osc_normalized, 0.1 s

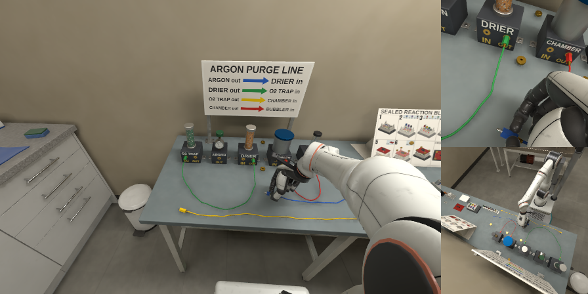R 464 -30 898, -24 32 -92, 93 -21 -32, 0, tips 25 51 155, 27 77 157, 9 63 95, -14 59 84, -31 58 76. Base. Camera 27 161 1491, 79 4 -62, 6 -100 0

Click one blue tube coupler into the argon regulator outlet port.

[0.037, 0.078, 0.002, 0.003, 0.010, -0.109, 1.00, -0.002, 0.006, -0.003, -0.002, -0.007, -0.006, 0.000, 0.000, 0.000, -0.006, -0.001, -0.005, 0.000, 0.000, 0.000, 0.000, 0.000, 0.000]
